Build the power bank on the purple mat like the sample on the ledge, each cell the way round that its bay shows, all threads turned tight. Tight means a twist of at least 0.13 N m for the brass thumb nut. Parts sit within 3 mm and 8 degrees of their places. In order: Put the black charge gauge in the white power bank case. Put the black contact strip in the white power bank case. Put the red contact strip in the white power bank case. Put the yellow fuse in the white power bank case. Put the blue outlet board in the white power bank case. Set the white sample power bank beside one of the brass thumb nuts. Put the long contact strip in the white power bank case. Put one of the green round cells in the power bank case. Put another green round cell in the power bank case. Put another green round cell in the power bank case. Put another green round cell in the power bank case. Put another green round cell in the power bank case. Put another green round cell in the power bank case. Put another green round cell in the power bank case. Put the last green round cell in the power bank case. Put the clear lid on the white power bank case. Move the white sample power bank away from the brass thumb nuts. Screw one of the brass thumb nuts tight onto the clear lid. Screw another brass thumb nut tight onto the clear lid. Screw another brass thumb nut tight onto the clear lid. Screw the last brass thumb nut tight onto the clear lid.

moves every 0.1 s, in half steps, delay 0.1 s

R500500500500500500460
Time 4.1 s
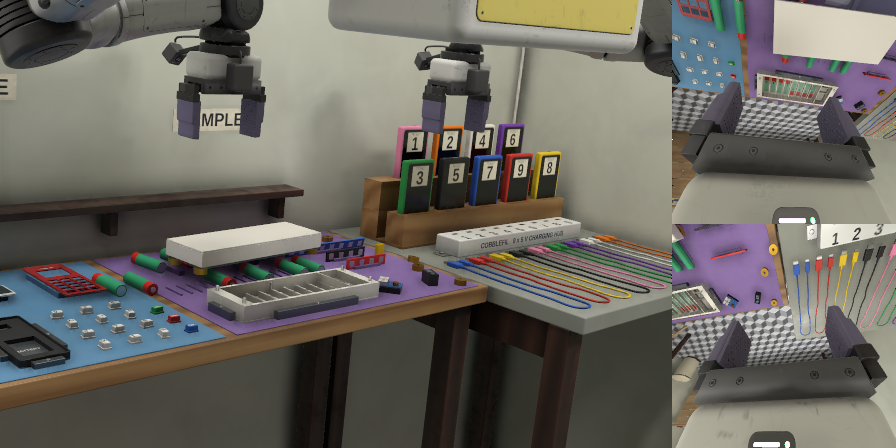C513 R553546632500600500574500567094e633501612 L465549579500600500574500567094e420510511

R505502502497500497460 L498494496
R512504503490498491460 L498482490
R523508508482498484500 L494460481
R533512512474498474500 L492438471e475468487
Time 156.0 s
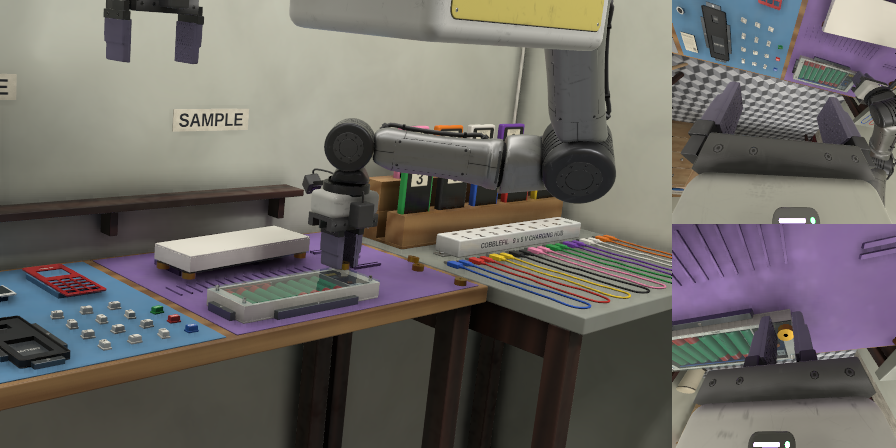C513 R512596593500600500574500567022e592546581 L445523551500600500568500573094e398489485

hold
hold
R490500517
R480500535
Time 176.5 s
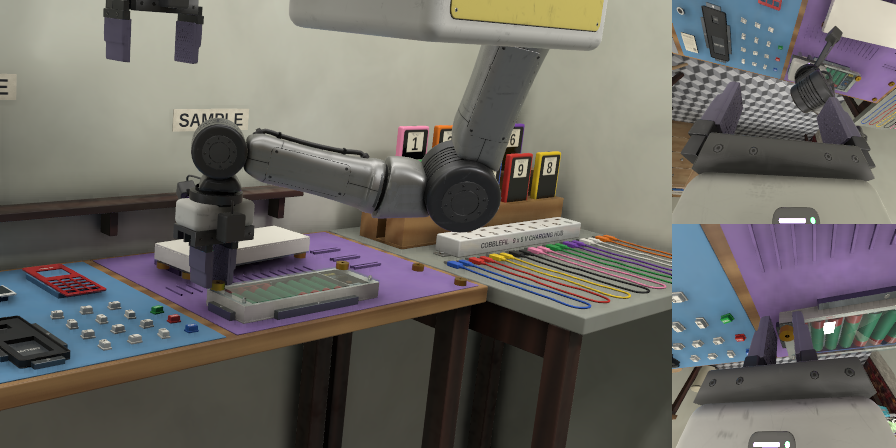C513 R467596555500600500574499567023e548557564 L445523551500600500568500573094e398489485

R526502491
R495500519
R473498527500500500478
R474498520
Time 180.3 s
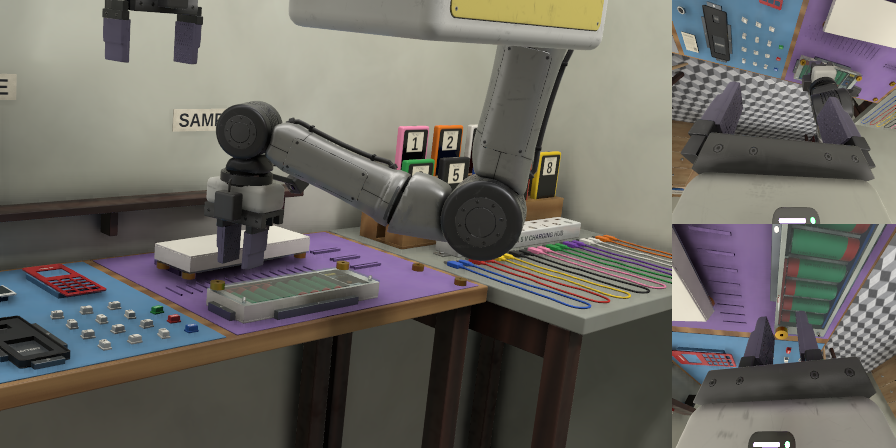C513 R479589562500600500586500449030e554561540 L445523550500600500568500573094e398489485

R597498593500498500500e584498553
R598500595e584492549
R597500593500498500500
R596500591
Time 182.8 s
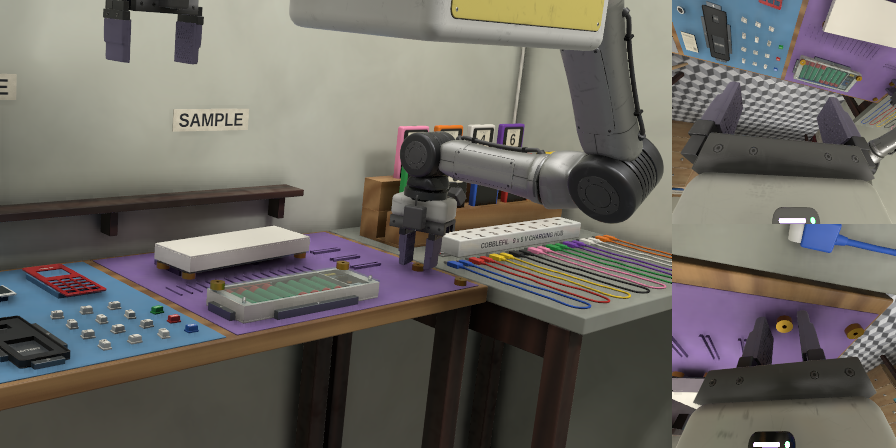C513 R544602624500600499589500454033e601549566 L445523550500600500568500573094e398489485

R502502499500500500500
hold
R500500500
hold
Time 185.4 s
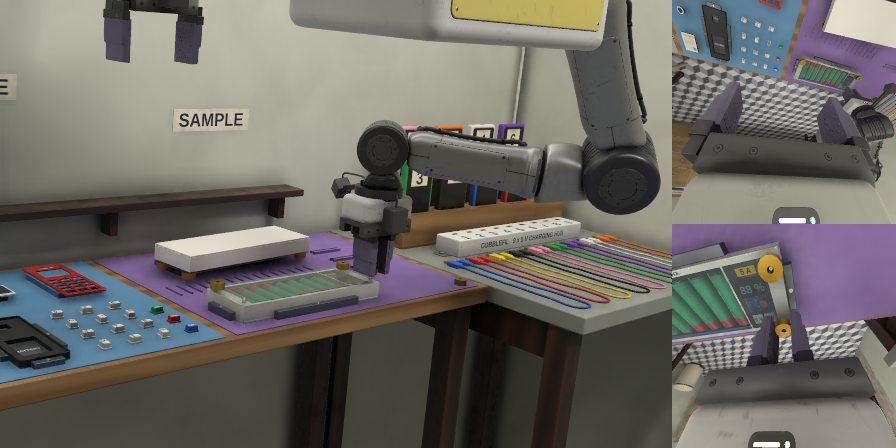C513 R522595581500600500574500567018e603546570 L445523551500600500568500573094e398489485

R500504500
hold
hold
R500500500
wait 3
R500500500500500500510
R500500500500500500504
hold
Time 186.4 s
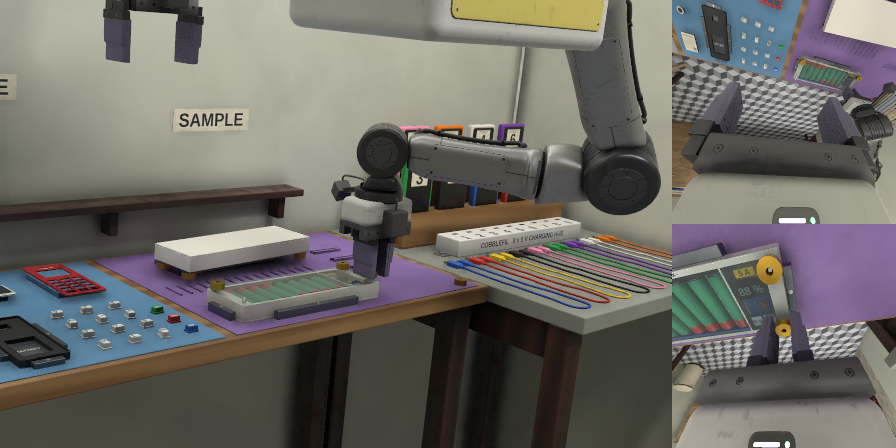C513 R522595581500600500574500567018e603547569 L445523551500600500568500573094e398489485

hold
hold
hold
R495500509
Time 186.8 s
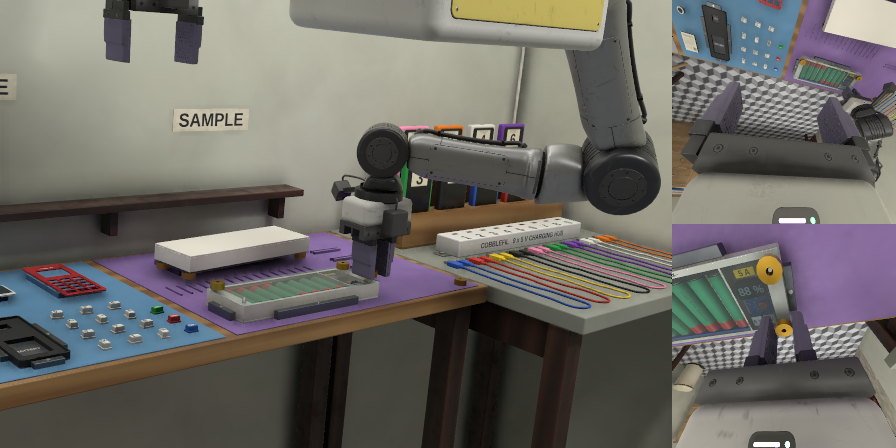C513 R522595581500600500574500567022e603547569 L445523551500600500568500573094e398489485

R484504529
R476504536
R475502517502500499500
R493500483
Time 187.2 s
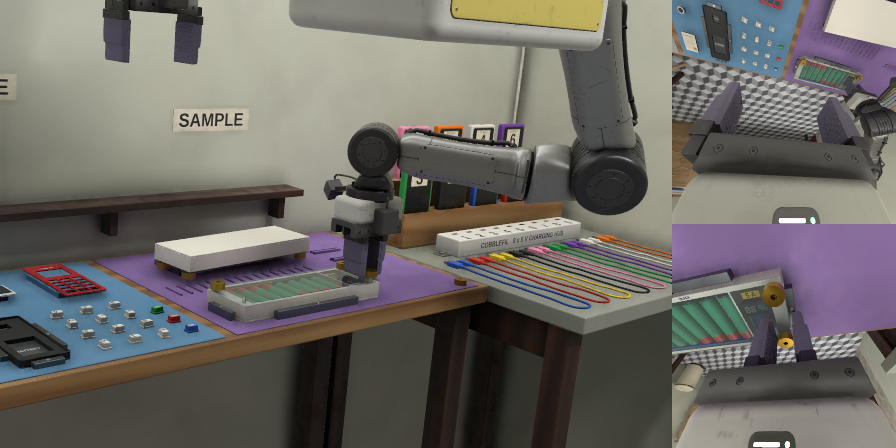C513 R519596586500600500574500567022e600547571 L445523550500600500568500573094e398489485

R530502443
R555502435
R547502458
R515500509
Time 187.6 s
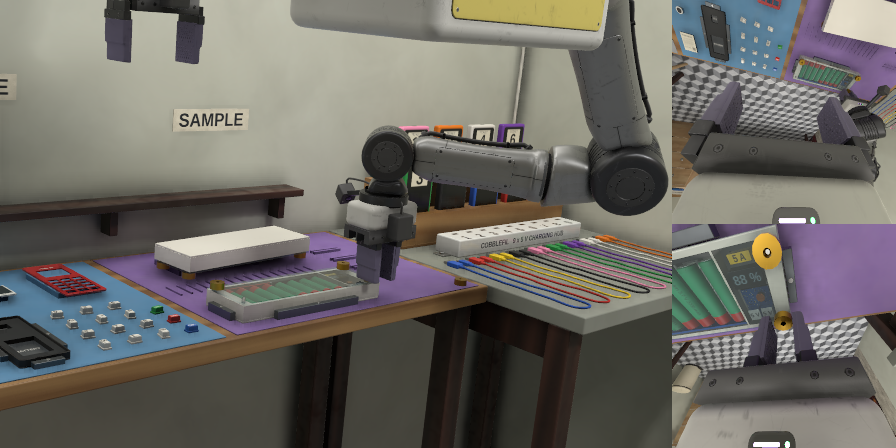C513 R524596578500600501574499567023e605546568 L446523551500600500568500573094e398489485

R468498557
R445498565
R453498538
R487498490
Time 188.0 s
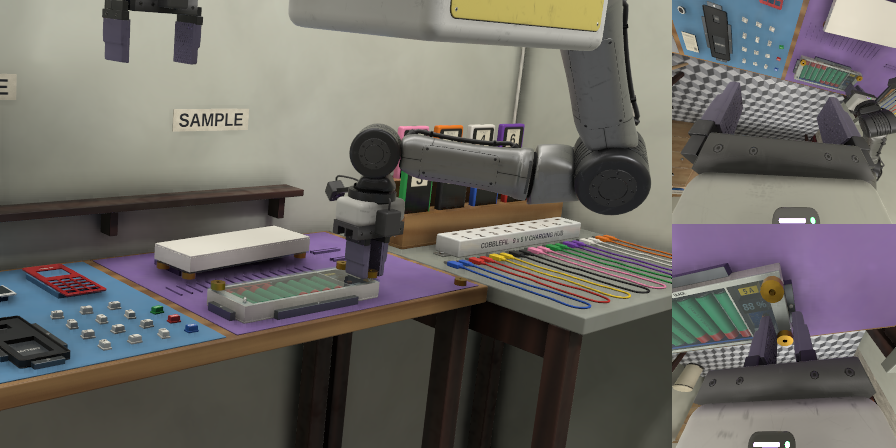C513 R520596584500600500574500567022e601547571 L445523550500600500568500573094e398489485

R530502443
R555502435
R546502460
R515502509
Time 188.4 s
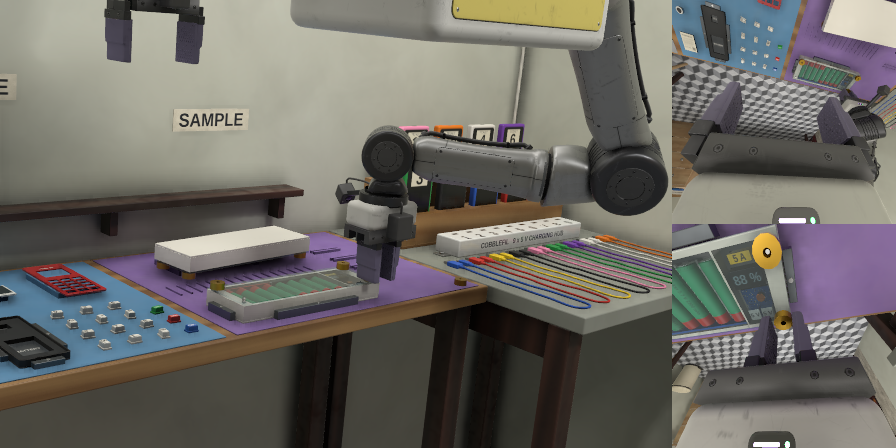C513 R525596577500600501574499567022e605546568 L446523551500600500568500573094e398489485

R469500555
R445498565
R453496538
R485498491
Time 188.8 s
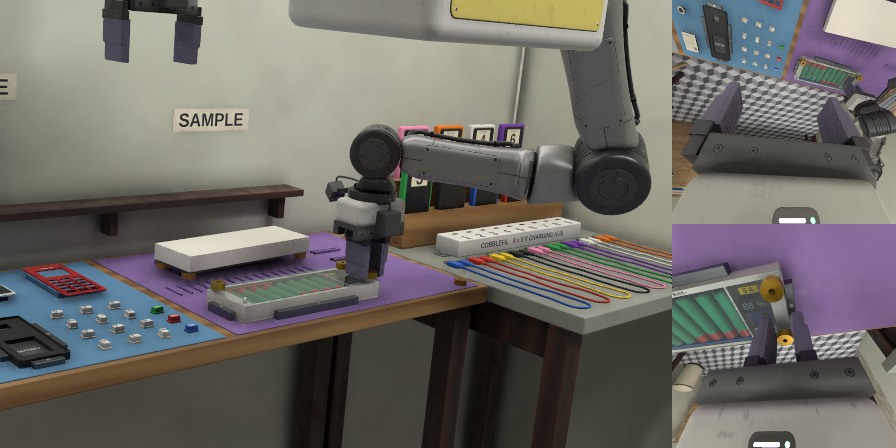C513 R520596584500600500574500567022e601547571 L445523550500600500568500573094e398489485

R530502443
R557502434
R548502460
R515502509
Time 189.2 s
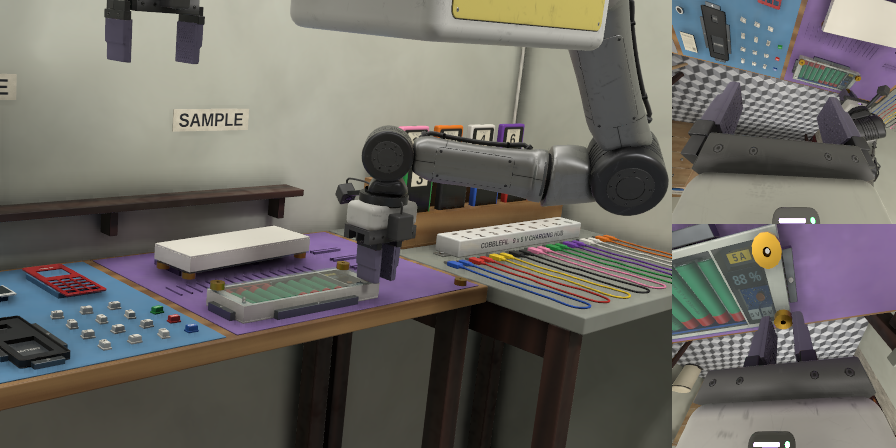C513 R525596577500600501574499567022e605546568 L446523551500600500568500573094e398489485

R468500557
R443498566
R451496538
R485498491
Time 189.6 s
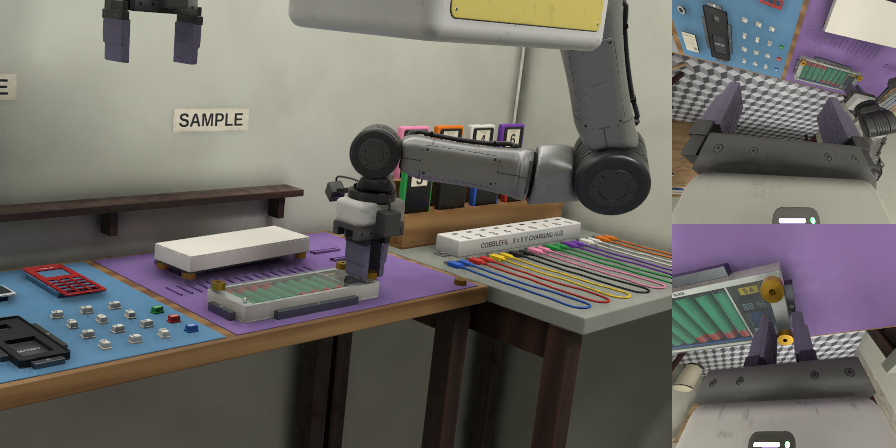C513 R519596586500600500574500567022e601547571 L445523550500600500568500573094e398489485

R532502443
R557502434
R548502460
R513502510
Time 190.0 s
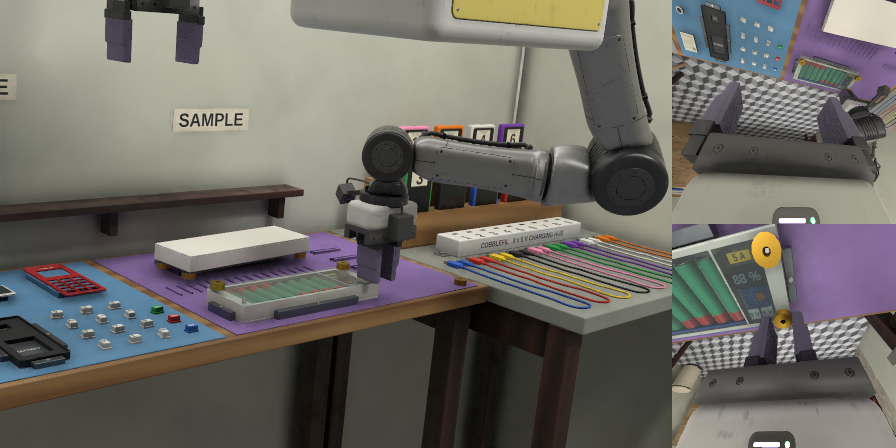C513 R525596577500600501574499567022e605546568 L446523551500600500568500573094e398489485

R468498557
R445498565
R453498538
R485498491
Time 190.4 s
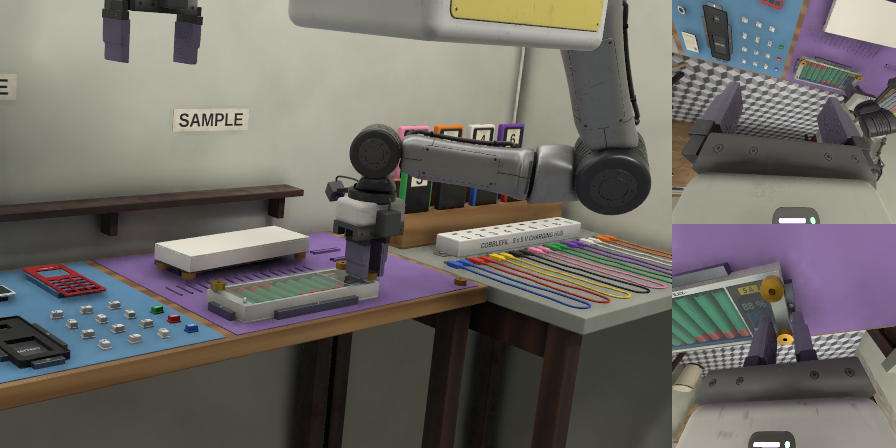C513 R519596585500600500574500567022e601547571 L445523550500600500568500573094e398489485

R530500443
R557502434
R546502460
R513500510
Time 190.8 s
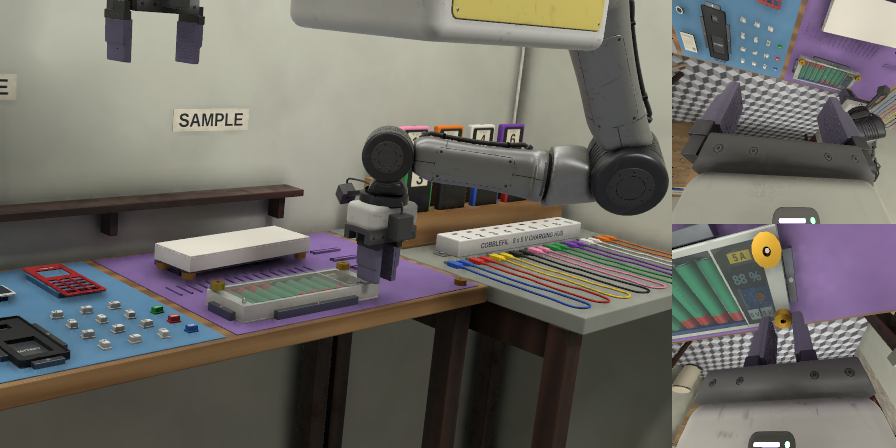C513 R525596577500600501574499567022e605546568 L446523551500600500568500573094e398489485

R468498557
R445498565
R453498538
R482498499
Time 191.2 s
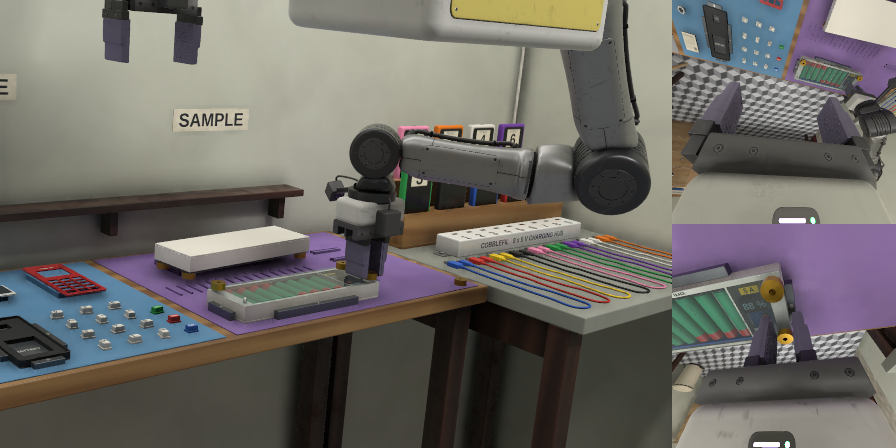C513 R520596584500600500574500567022e601547571 L445523550500600500568500573094e398489485

R518502471
R533502470
R524502479
hold
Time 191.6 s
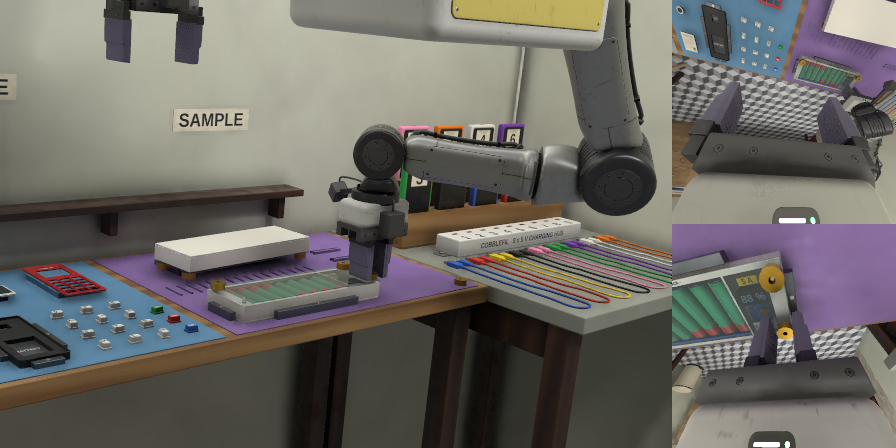C513 R522596581500600500574500567022e602547570 L445523550500600500568500573094e398489485

hold
hold
R493500518
R482500534
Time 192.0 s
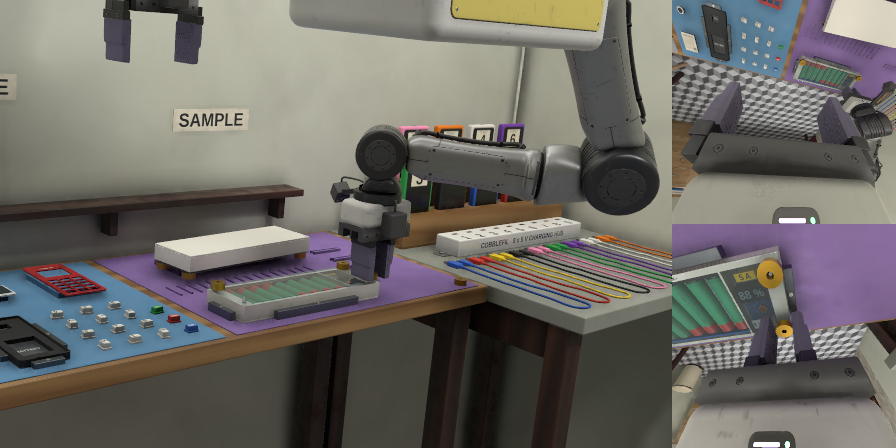C513 R522596581500600500574500567022e603547569 L445523550500600500568500573094e398489485

R476498521
R485498496
R516500461
R544502442
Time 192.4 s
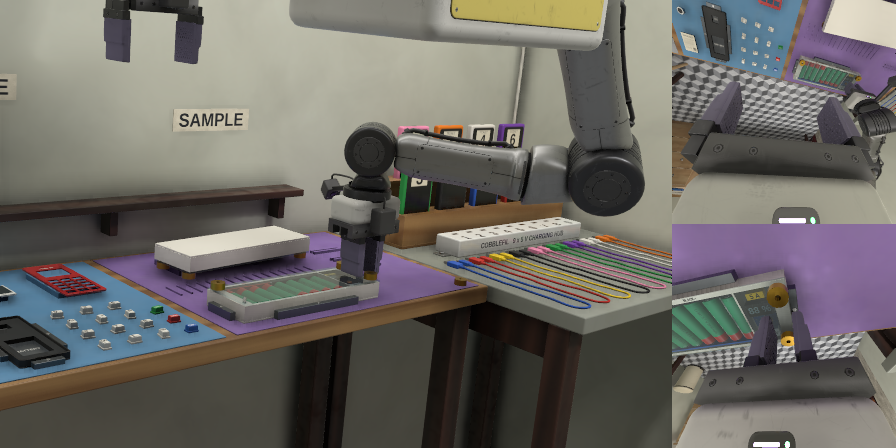C513 R519596584500600501574499567023e599548571 L445523551500600500568500573094e398489485

R546502454
R525502492e527484506
R484500539
R454498561
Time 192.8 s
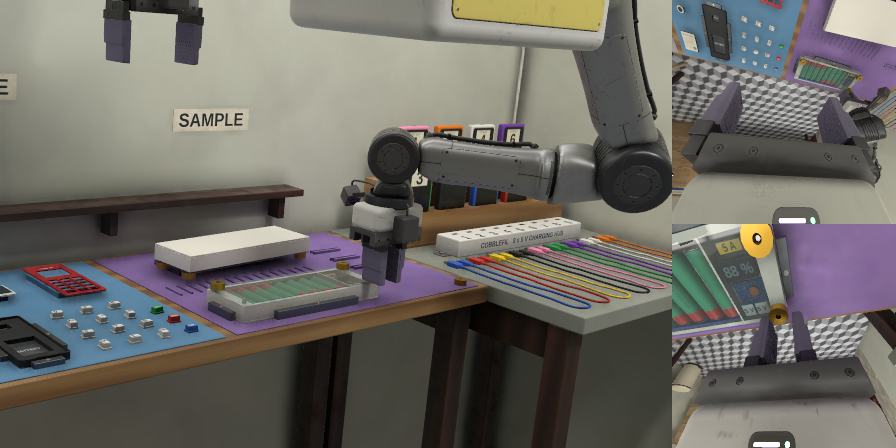C513 R526596578500600500574500567023e607545568 L445523550500600500568500573094e398489485

R453498542
R475498507
R516500461
R547502438
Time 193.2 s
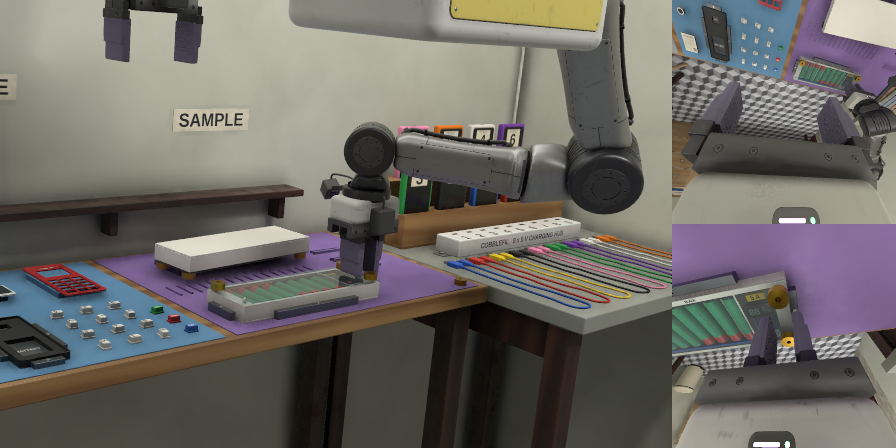C513 R518596585500600501574499567023e599547572 L445523551500600500568500573094e398489485

R549502453
R526502491
R484500538
R454500561
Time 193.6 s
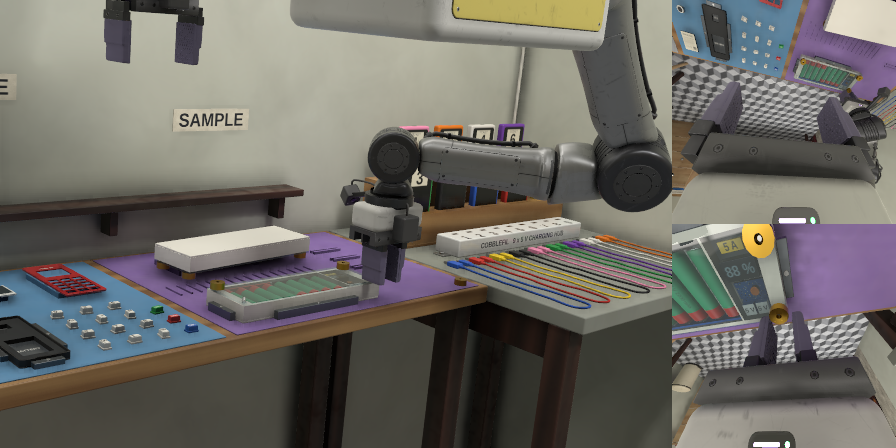C513 R525596578500600500574500567023e607545569 L445523550500600500568500573094e398489485

R455498541
R475496507
R516500462
R546502439
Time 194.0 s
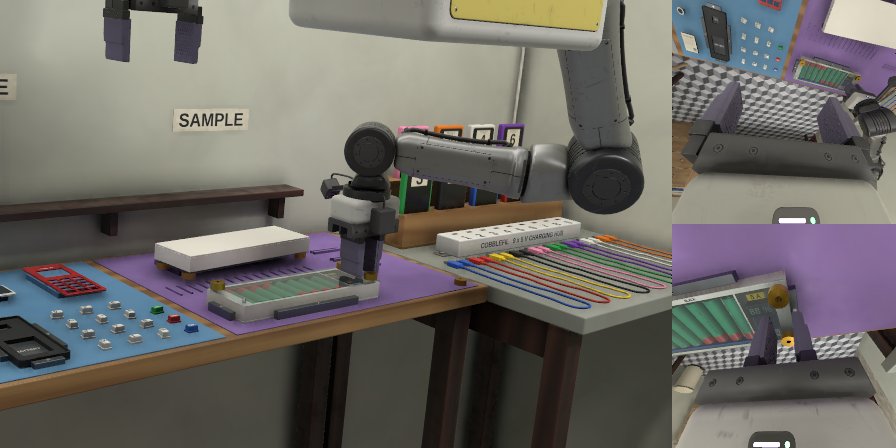C513 R518596585500600501574499567023e599547572 L445523551500600500568500573094e398489485

R548504451
R528502488
R493500520
R471498528500500500478
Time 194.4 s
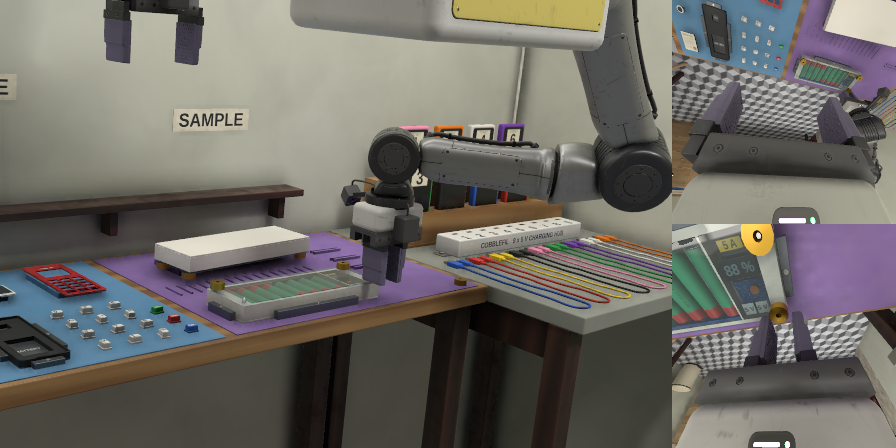C513 R526596577500600500574500567022e607545569 L445523550500600500568500573094e398489485

R475498522
R490500507
hold
hold
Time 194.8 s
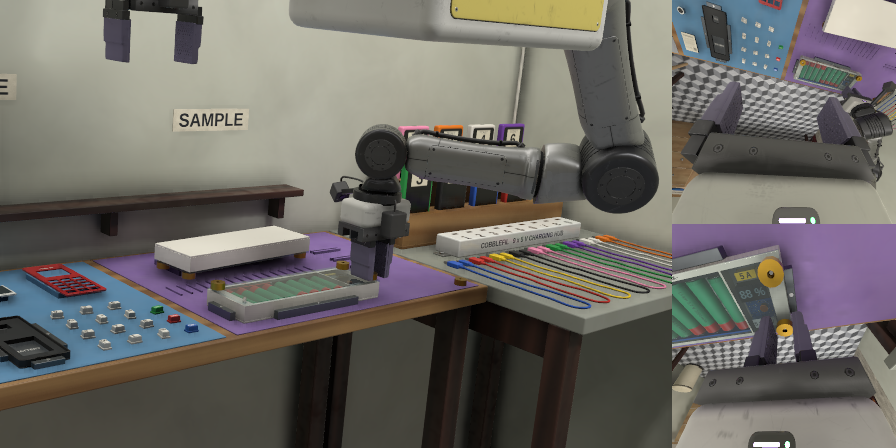C513 R522596581500600501574499567019e603546570 L445523551500600500568500573094e398489485

hold
R499500498500506500500
R499500498500538500500
R499500498500574500500
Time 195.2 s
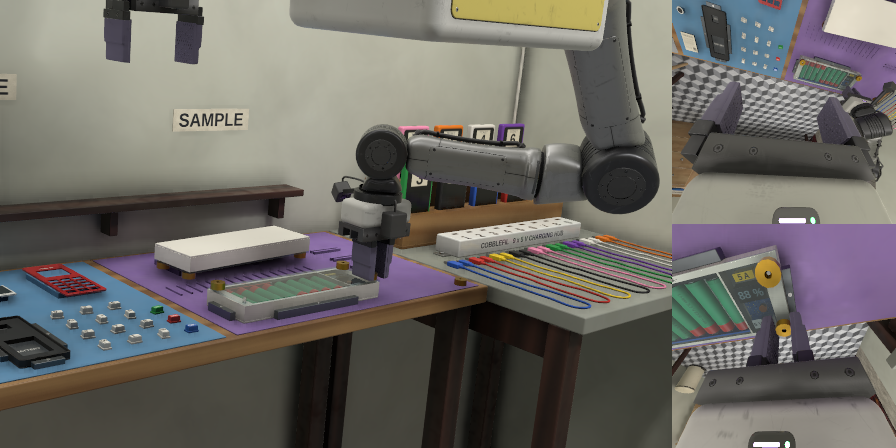C513 R522596581500600501577500563018e603546570 L445523551500600500568500573094e398489485

R499500498500592500500
R499500498501596502500
R499500498501598502500
R498500501500592500500
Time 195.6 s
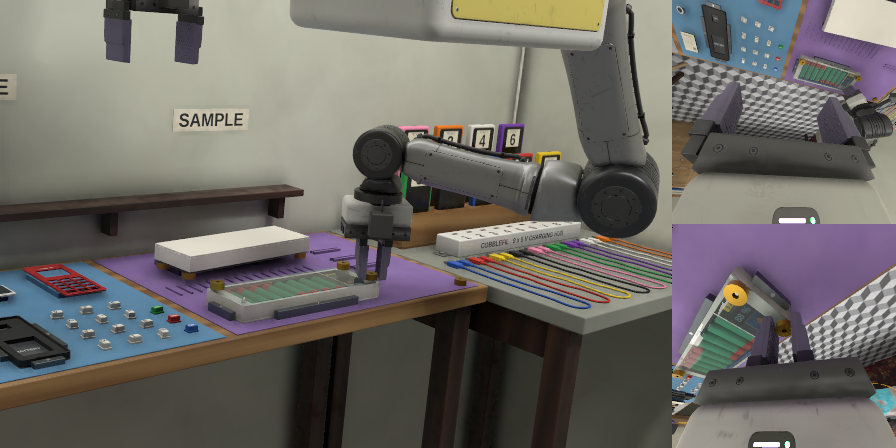C513 R522596581500600501600500504019e600552556 L445523551500600500568500573094e398489485

R498500501500558500500
R498500501501524502500
hold
hold
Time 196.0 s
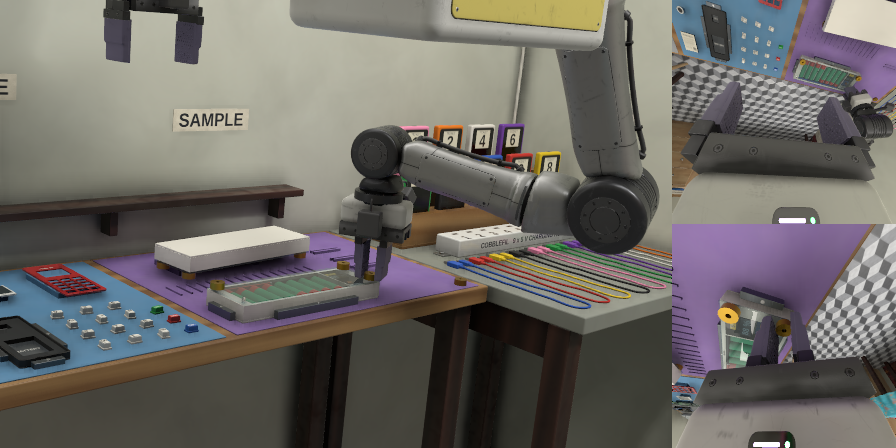C513 R522596581500600500595500469019e595556545 L445523551500600500568500573094e398489485

R498500501500524500500
R498500501500546500500e480508465
R497500499500536500500
hold
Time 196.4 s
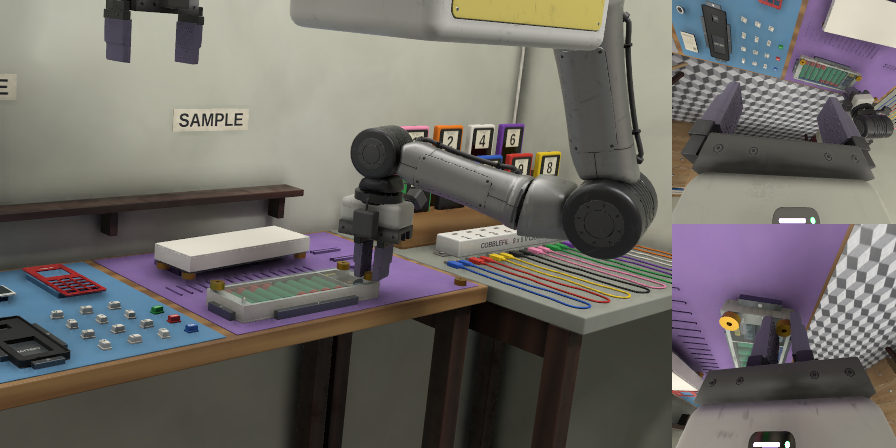C513 R522596581501600500587500451018e593557541 L445523550500600500568500573094e398489485

hold
R498500501501502502512
hold
hold
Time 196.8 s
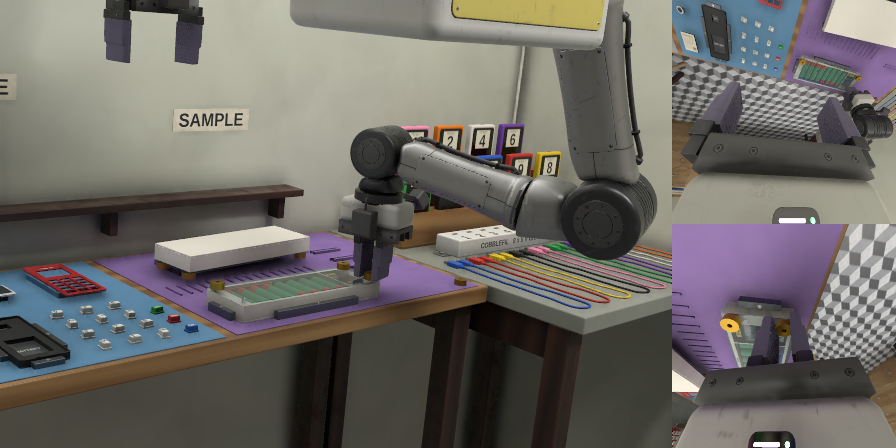C513 R522596581500600500586500449018e593557540 L445523551500600500568500573094e398489485

hold
hold
hold
R500498500
R500484500
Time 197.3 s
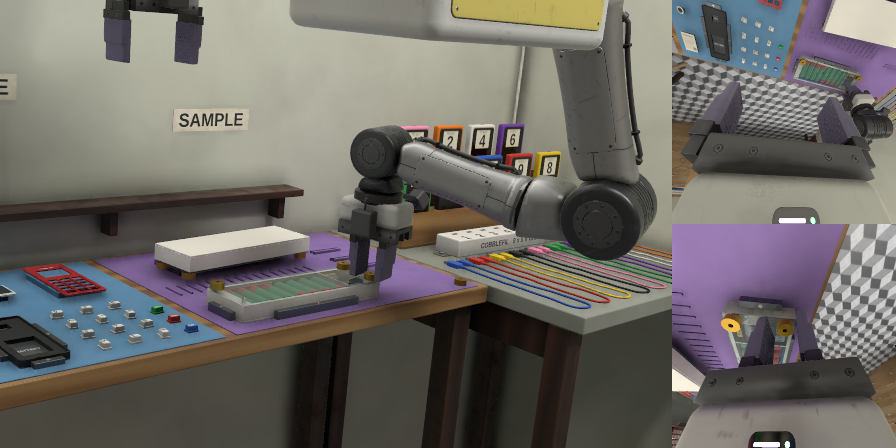C513 R522596581500600501586500449030e593557540 L445523550500600500568500573094e398489485

R507470506500502500500
R538466527500508500503
R572472552500516500500
R597482569500522500500
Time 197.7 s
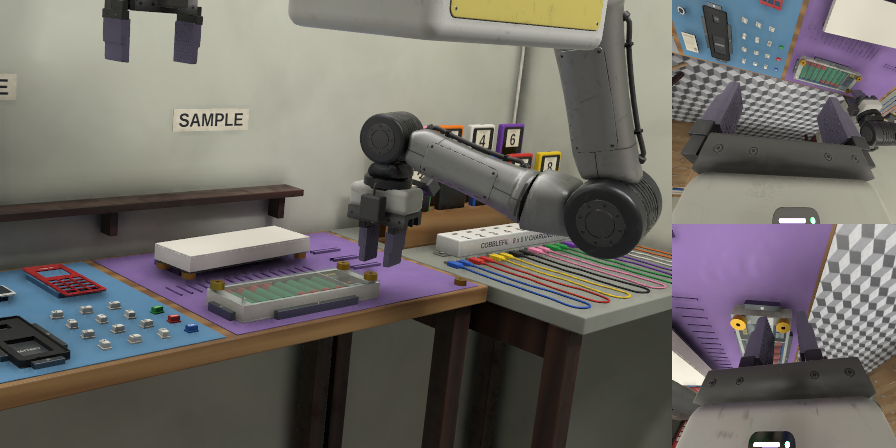C513 R527590585500600500584501445030e594556541 L445523550500600500568500573094e398489485

R606492574500524500500e558476512
R600500570500522500500e553476512
R589504564500520500500e539480509
R570510550500516500500e527484506
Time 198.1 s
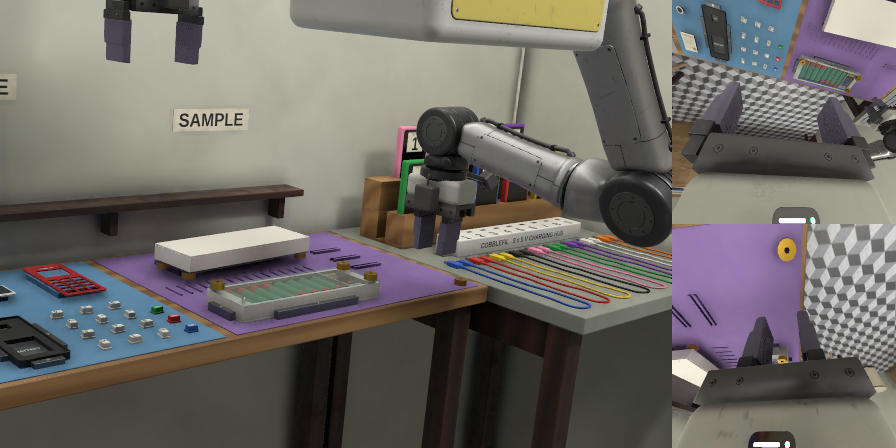C513 R549589600500600500573500432033e606551543 L445523551500600500568500573094e398489485

R553512538499512498500
R532512523501508497500
R516512511502504499500
R505508502
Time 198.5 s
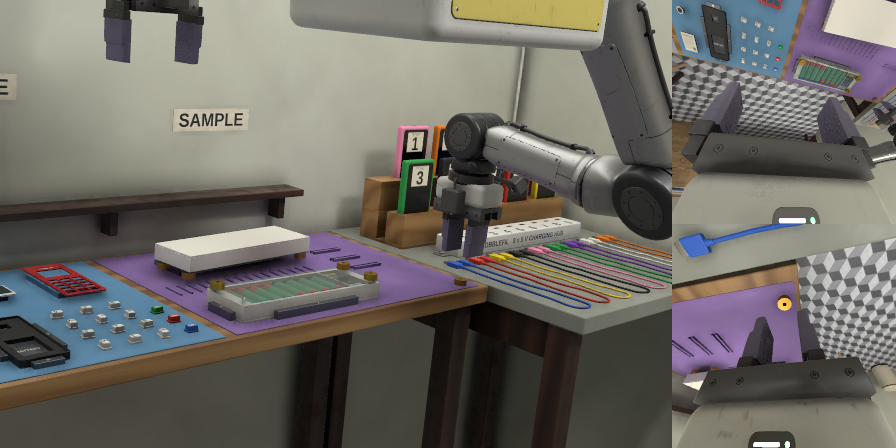C513 R559591607500600500567500426033e610549544 L445523551500600500568500573094e398489485

R503504501
R500502500
hold
hold
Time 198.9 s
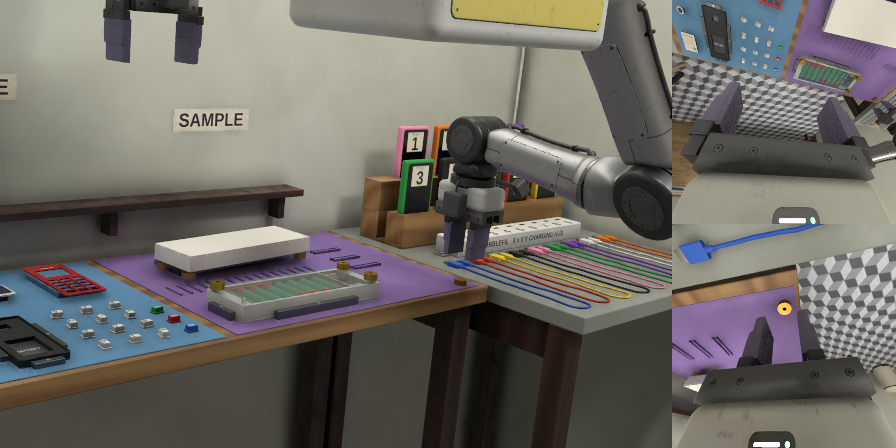C513 R560592608500600501567500426033e610549543 L445523551500600500568500573094e398489485

hold
R500514500
R500530500
R500542500
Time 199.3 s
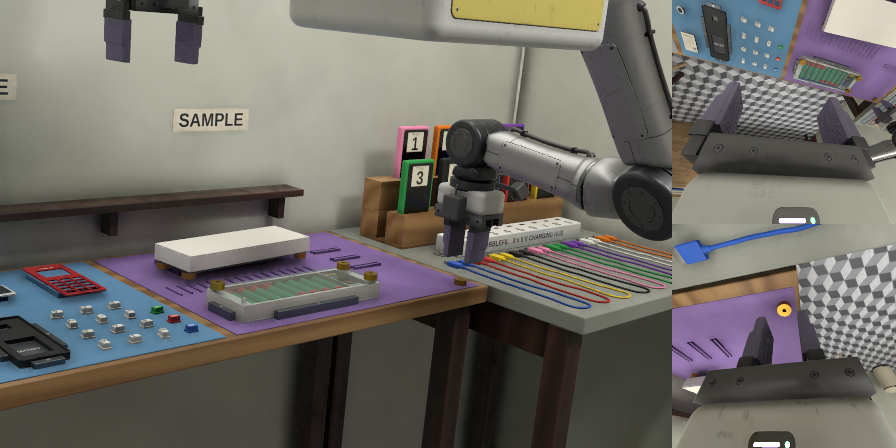C513 R560594608500600500567500426033e610549543 L445523551500600500568500573094e398489485

R500546500
R500536500
R500522500498500501467
hold
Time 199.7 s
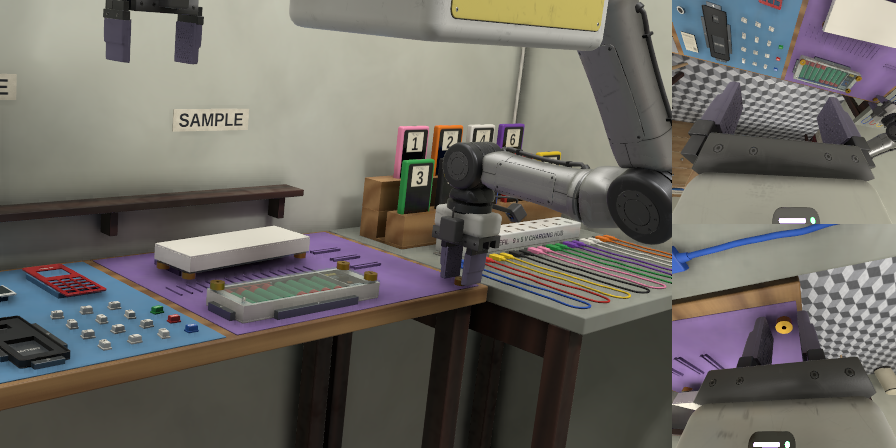C513 R560602607500600500567500426033e608550542 L445523551500600500568500573094e398489485

hold
hold
hold
hold
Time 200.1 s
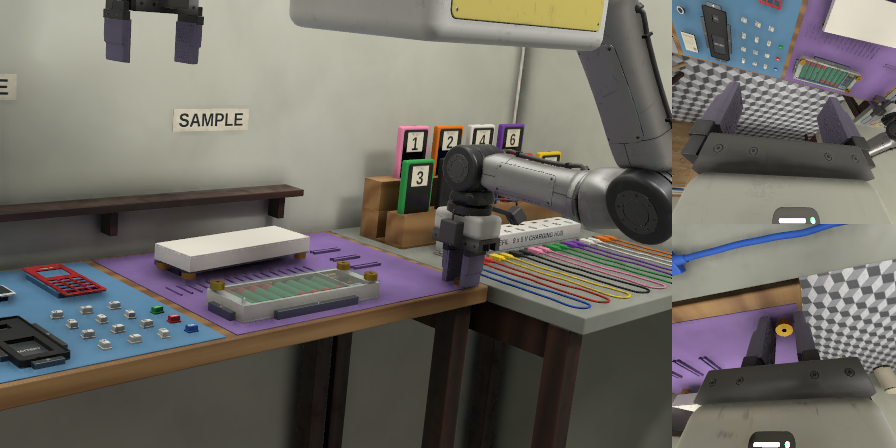C513 R560603608500600500567500426021e608550542 L445523551500600500568500573094e398489485

hold
hold
R500498500
R497486499
R493470494500498500500
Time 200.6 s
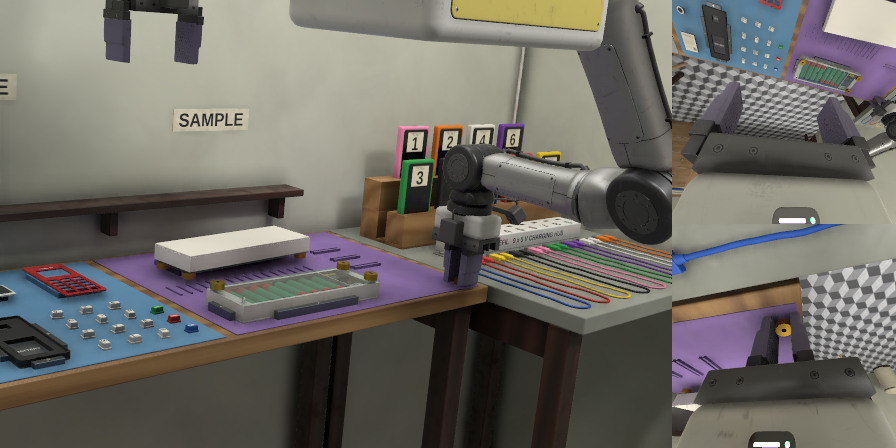C513 R560602607500600500567500426019e608550542 L445523551500600500568500573094e398489485

R470456476500484500500
R443452453500466500500
R416466432500452500500e497502512
R402484420500446500500e483508516
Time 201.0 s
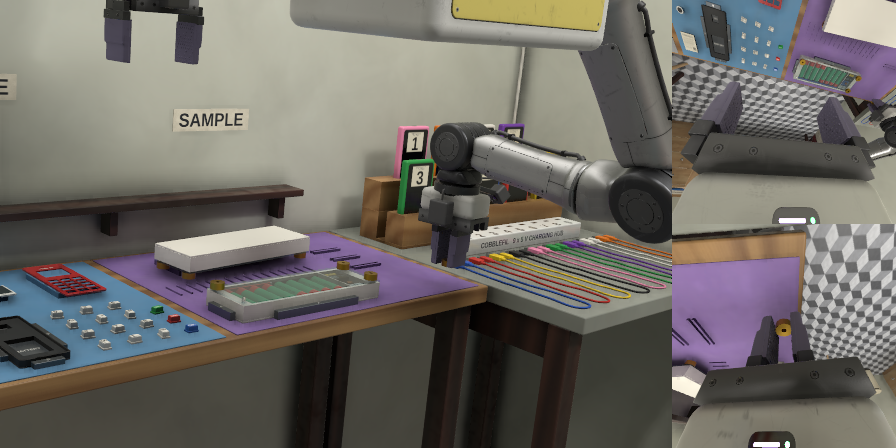C513 R551593601500600500579500438019e609550542 L445523551500600500568500573094e398489485

R396496416500442500500e470514517
R394500415500440500500e458518518
R394500415498440501500e448522520
R394500415498442501500e436524519
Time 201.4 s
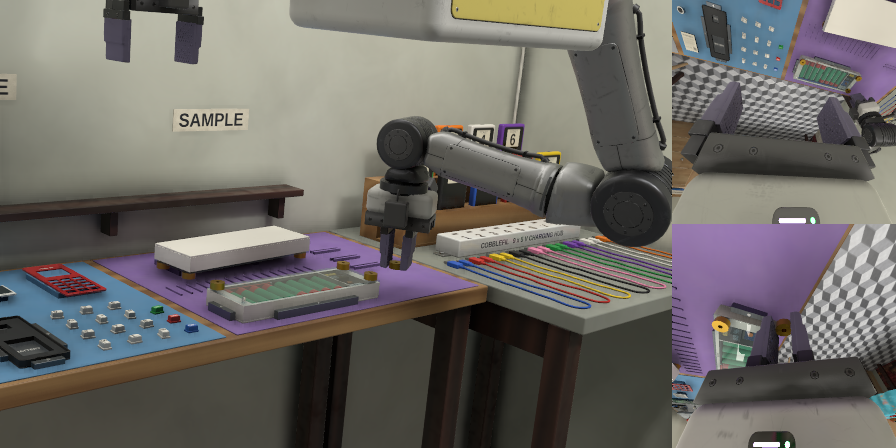C513 R531592585500600501596500472019e603552546 L445523551500600500568500573094e398489485

R394500415498442501500e427524518
R394500415498440501500
R395500414500440500500
R396502416500442500500
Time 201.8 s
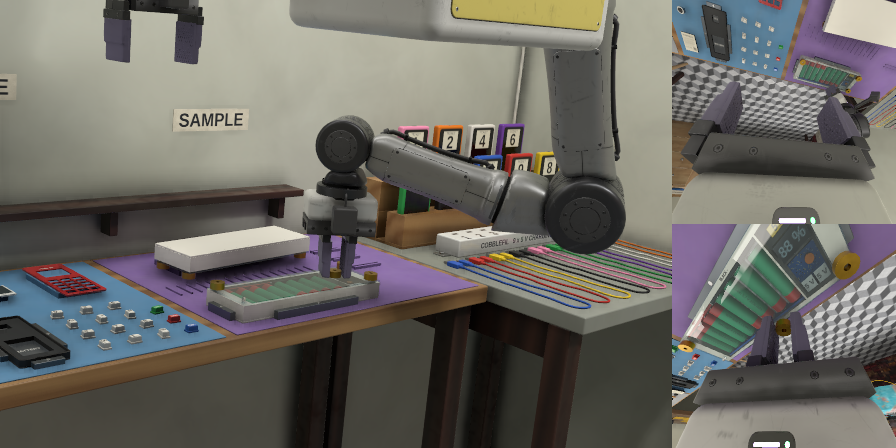C513 R506592564500600500598500522019e588557550 L445523551500600500568500573094e398489485

R403502422498448501500
R416500432498454501500
R433502446500462500500
R449504457500470500500
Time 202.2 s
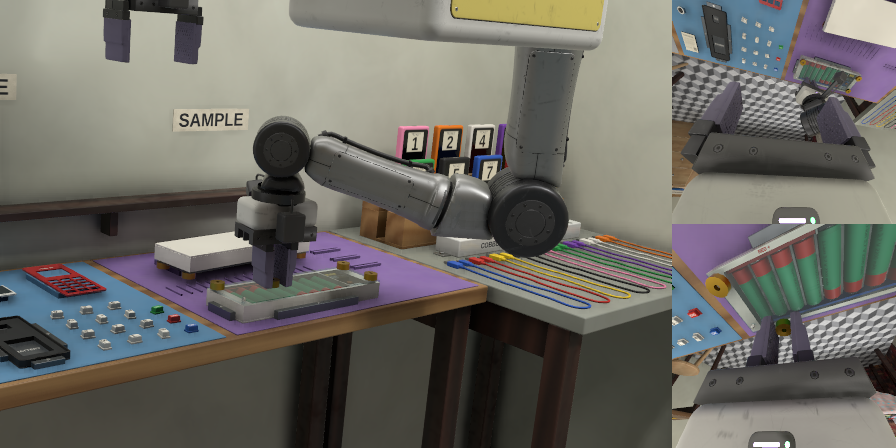C513 R486593548500600500583500556019e568560551 L445523551500600500568500573094e398489485

R467504473498480501500
R480504485498488501500
R491504495
R497502497
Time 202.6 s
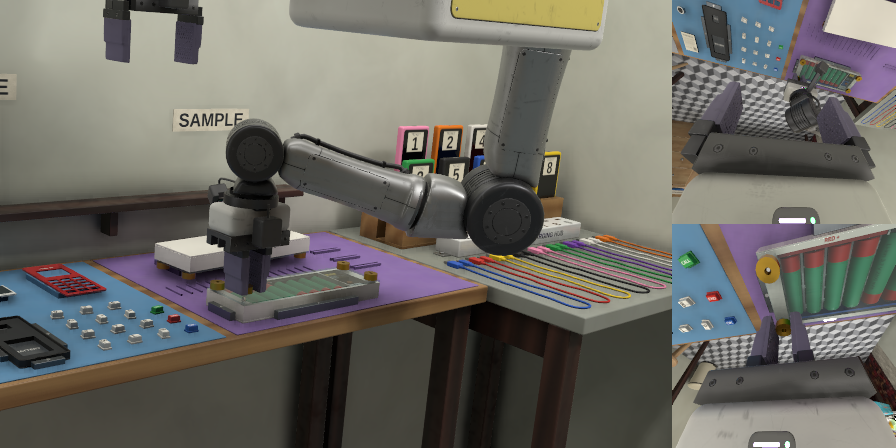C513 R479594543500600500574500567019e560561551 L445523551500600500568500573094e398489485

hold
hold
hold
R502504499
R502506499
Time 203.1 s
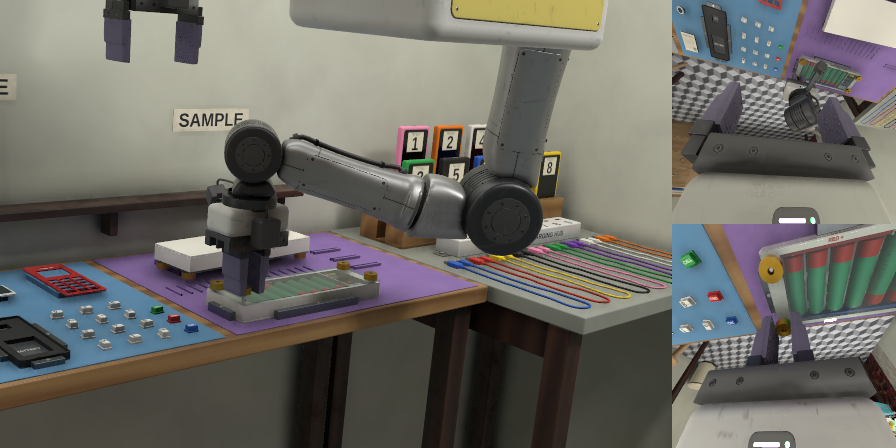C513 R479594543500600500575500567019e559561550 L445523551500600500568500573094e398489485

R500506500
R500504500
R500504500
R500504500
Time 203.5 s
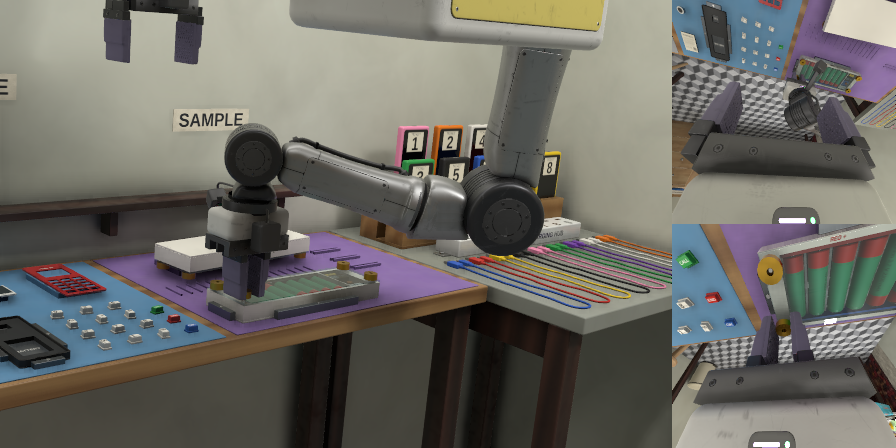C513 R479595543500600500575500567018e560561550 L445523551500600500568500573094e398489485

hold
hold
R500500500
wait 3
R500500500500500500510
R500500500500500500504
R495502509
R486504528
R478506536
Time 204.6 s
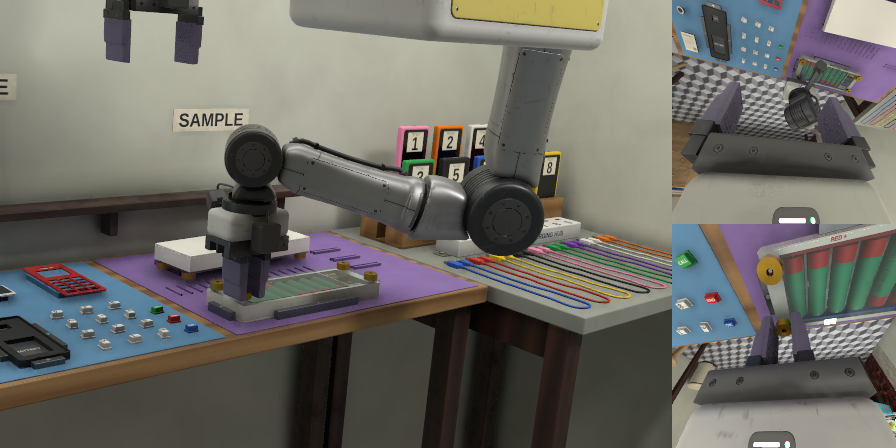C513 R479595543500600500575500567024e559561550 L445523550500600500568500573094e398489485

R474504516501500502500
R493502483
R530500443
R555500437
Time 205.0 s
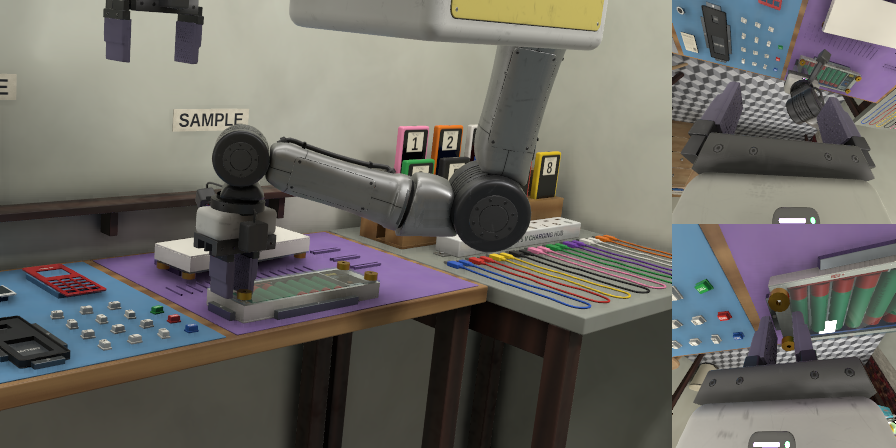C513 R475596546500600500574500567023e556560551 L445523551500600500568500573094e398489485

R546500460
R513500510500500500500
R468500557
R445500565
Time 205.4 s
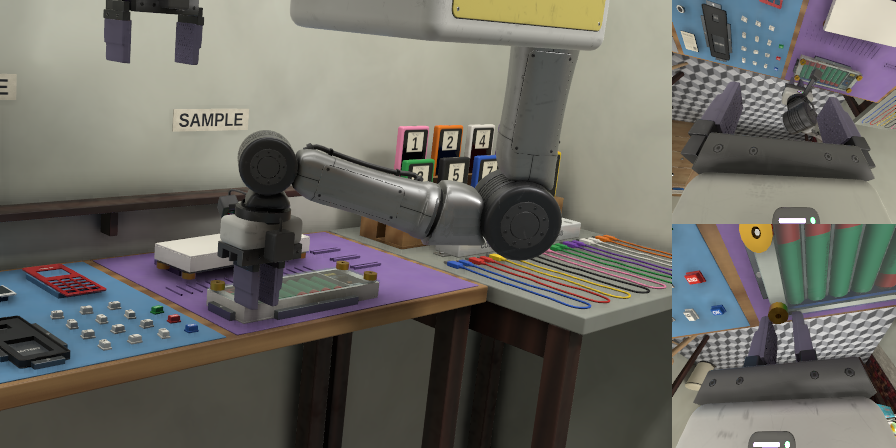C513 R483596539499600500574500567023e564561548 L445523550500600500568500573094e398489485

R454498535
R486498488
R529500442e525504478
R555502437
